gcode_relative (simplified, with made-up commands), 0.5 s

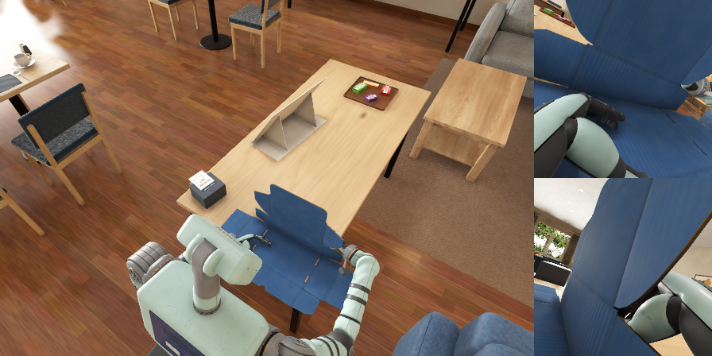R 563 -91 65, -8 77 -63, 50 58 64, 0, tips 11 40 102, 21 38 104, 3 42 105. L 412 81 21, -7 -95 -29, -100 7 4, 78, tips 12 7 104, 18 -84 106, 3 -84 105. Base. Camera -90 -295 1195, 54 37 -76, 57 -82 -1

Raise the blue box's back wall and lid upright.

T1 G91 G1 X8.1 Y-0.3 Z-2.7 A0.7 B0.5 C-1.3 S0.0
T1 M100 (thumb) 1.9 7.8 -2.9
T1 M100 (index) -3.3 -3.5 -1.7
T1 M100 (middle) 0.1 -2.8 -1.7
T2 G91 G1 X0.0 Y0.0 Z0.0 A0.0 B0.0 C0.0 S80.3
T2 M100 (middle) 0.0 -2.5 -0.4
